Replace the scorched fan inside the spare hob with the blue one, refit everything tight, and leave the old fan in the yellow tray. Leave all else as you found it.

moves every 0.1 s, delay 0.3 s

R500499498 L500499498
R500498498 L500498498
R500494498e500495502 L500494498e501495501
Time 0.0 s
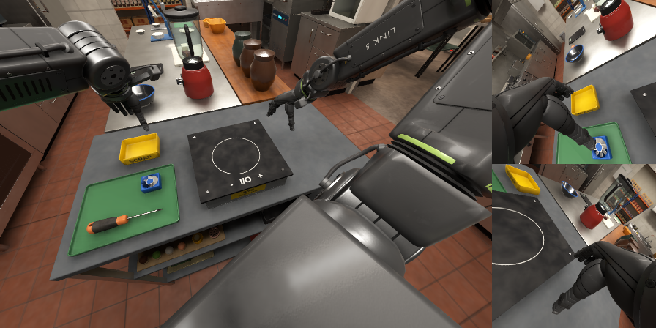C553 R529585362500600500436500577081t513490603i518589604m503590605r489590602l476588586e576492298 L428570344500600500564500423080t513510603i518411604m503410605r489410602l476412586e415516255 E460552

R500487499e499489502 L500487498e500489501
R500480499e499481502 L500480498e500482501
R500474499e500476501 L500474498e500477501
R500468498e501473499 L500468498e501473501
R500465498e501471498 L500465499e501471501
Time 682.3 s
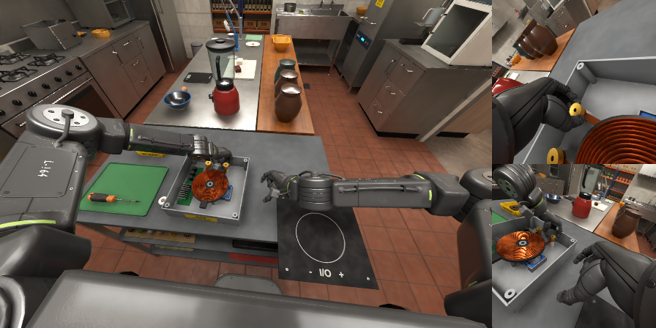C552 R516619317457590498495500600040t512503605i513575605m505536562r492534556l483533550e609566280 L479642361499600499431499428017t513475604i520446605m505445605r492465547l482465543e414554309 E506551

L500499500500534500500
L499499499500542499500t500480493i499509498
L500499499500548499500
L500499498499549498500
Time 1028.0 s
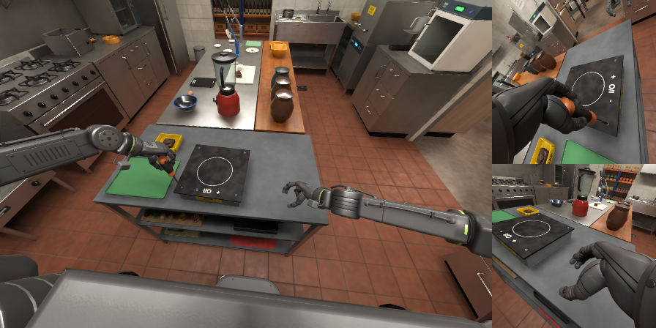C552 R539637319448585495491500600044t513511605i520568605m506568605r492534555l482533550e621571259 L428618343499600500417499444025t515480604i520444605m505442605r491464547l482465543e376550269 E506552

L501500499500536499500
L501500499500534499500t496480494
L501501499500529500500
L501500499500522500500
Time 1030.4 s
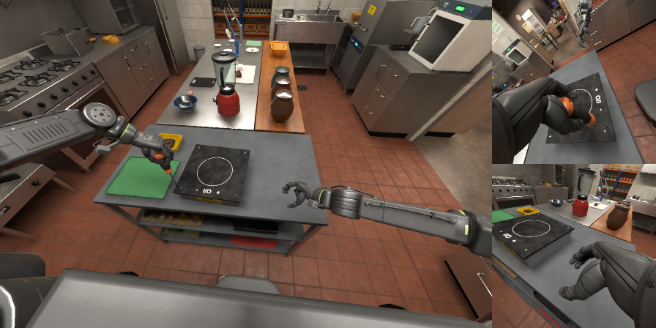C552 R539637318448585495491500600044t513511605i520568605m506568605r492534555l482533550e622570258 L428610340506599489404502472025t508480604i520445605m506441606r491464547l482465543e378550273 E506551

L499506489488466485500
L498508489489467482500
L498509489490468481500
L498510489490468481500
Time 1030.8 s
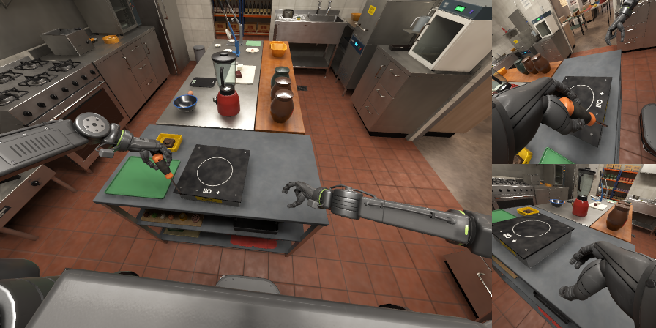C552 R539637318448585495491500600044t513511605i520568605m506568605r492534555l482533550e622570259 L429611337520595478423501437025t510480604i520444605m506441606r491464547l482465543e376552266 E506552

L499511488490468481500
L499511488490467481500
L499511488490469482500
L499508491493477487500e499504482
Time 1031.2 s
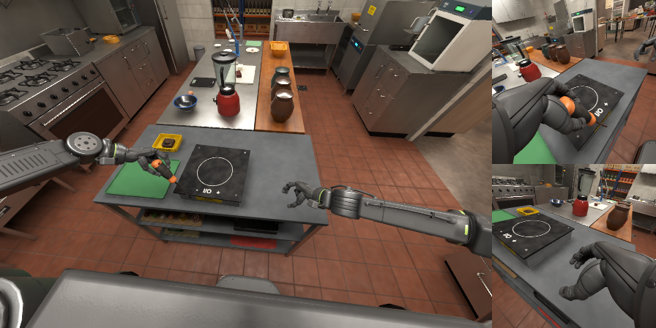C552 R539637318448585495491500600044t513511605i520568605m506568605r492534555l482533550e622570259 L429614334546586479451505413025t512480604i520444605m506441606r491464547l482465543e373554258 E506551

hold
hold
hold
Lt503481495i499508498m499513495
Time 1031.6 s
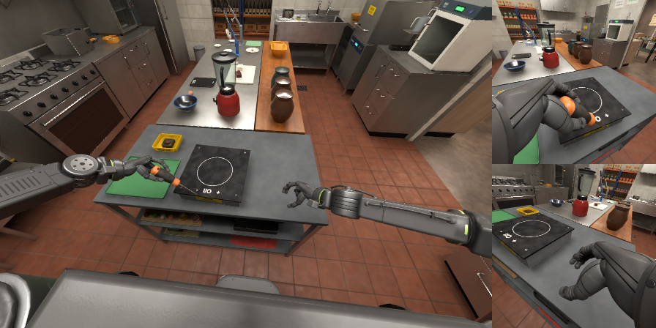C552 R539637319448585495491500600044t513511605i520568605m506568605r492534555l482533550e622570259 L430617331567573490484501401025t512480604i520444605m506441606r491464547l482465543e372554250 E506551

hold
hold
hold
L501499498
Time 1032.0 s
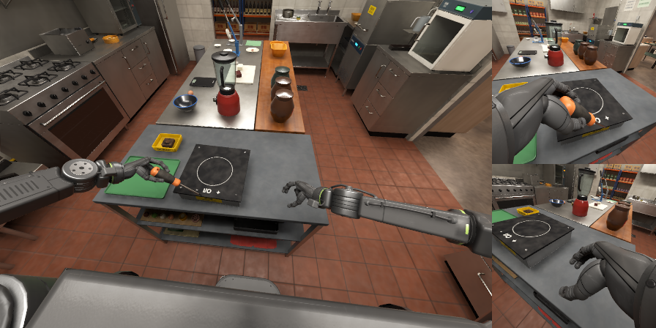C552 R539637319448585495491500600044t513511605i520568605m506568605r492534555l482533550e622570259 L429617331570571492488500401025t513480604i520444605m506442606r491464547l482465543e372555249 E506552

hold
L502499498
hold
hold
hold
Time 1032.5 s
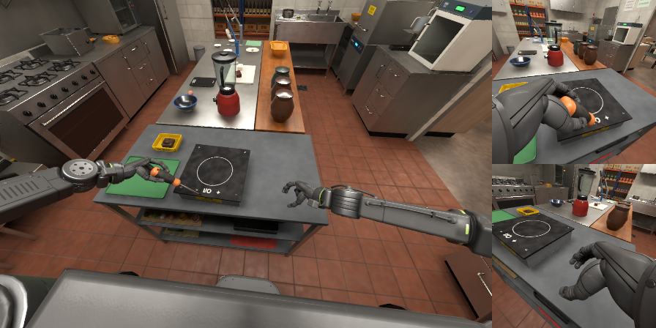C552 R539637319448585495491500600044t513511605i520568605m506568605r492534555l482533550e622570259 L430617331570571492488500401025t514480604i521444605m505442605r491464547l482465543e372555249 E506552

hold
B501505500
B504515500
B507526500
B510535499
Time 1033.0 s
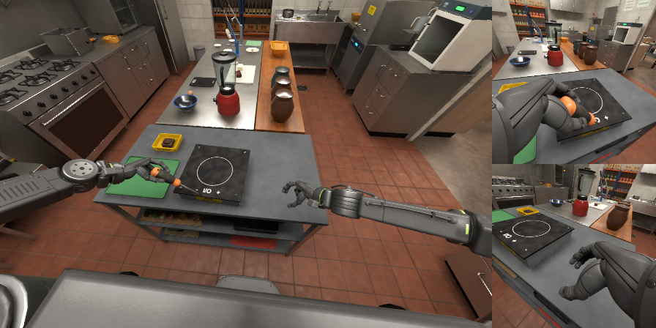C552 R539637319448585495491500600044t513511605i520568605m506568605r492534555l482533550e622570259 L430617331570571492488500401025t514480604i521444605m505442605r491464547l482465543e372555249 E506552

L493502501 B512543499
B513550500
B514555500
B516558499
